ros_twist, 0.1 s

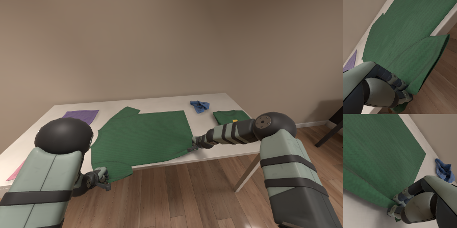R 597 -229 829, 0 0 -100, 100 0 0, 0, tips 13 31 105, 18 44 106, 4 43 106, -11 39 102. L 475 268 830, -1 1 -100, -100 0 1, 0, tips 13 -32 106, 18 -44 106, 3 -44 106, -10 -39 103. Base. Head -9 37. Camera 141 -14 1470, 78 -12 -61, -15 -99 0

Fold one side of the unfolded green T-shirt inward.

right_twist: {linear: {x: -0.096, y: 0.006, z: -0.005}, angular: {x: 0.00, y: 0.00, z: 0.00}}
right_gripper: {position: 0.000}
right_thumb: {thumb_x: 0.000, thumb_y: 0.000, thumb_z: 0.000}
right_index: {index_x: 0.000, index_y: 0.000, index_z: 0.000}
right_middle: {middle_x: 0.000, middle_y: 0.000, middle_z: 0.000}
right_ring: {ring_x: 0.000, ring_y: 0.000, ring_z: 0.000}
left_twist: {linear: {x: -0.109, y: -0.001, z: 0.004}, angular: {x: 0.00, y: 0.00, z: 0.00}}
left_gripper: {position: 0.000}
left_thumb: {thumb_x: 0.000, thumb_y: 0.000, thumb_z: 0.000}
left_index: {index_x: 0.000, index_y: 0.000, index_z: 0.000}
left_middle: {middle_x: 0.000, middle_y: 0.000, middle_z: 0.000}
left_ring: {ring_x: 0.000, ring_y: 0.000, ring_z: 0.000}
cmd_vel: {linear: {x: 0.000, y: 0.000}, angular: {z: 0.00}}
head: {pan: 0.00, tilt: 0.00}
